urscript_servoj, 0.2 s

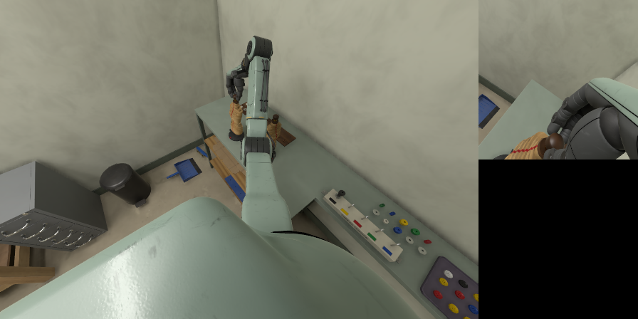R joints -53 60 71 21 -99 -26, 460 644 279, 0 1 -100, 3 100 1, 17, tips 19 37 148, 31 74 149, 8 74 150, -13 49 73. Torso joints 549. Base. Head 55 55. Camera 71 59 738, 33 47 -82, 82 -57 0
servoj([-0.9189, 1.0453, 1.2428, 0.3689, -1.7241, -0.4617])
rq_move(217)
set_thumb([0.019, 0.037, 0.148])
set_index([0.031, 0.074, 0.149])
set_middle([0.008, 0.074, 0.150])
set_ring([-0.013, 0.049, 0.073])
set_torso([0.549])
set_base([0.000, 0.000, 0.0000])
set_head([0.9612, 0.9602])

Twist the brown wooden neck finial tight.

servoj([-0.9813, 0.9958, 1.3612, 0.1179, -1.7212, -0.1302])
rq_move(250)
set_thumb([0.021, 0.055, 0.143])
set_index([0.030, 0.067, 0.147])
set_middle([0.008, 0.065, 0.146])
set_ring([-0.013, 0.050, 0.070])
set_base([0.000, 0.000, -0.0004])
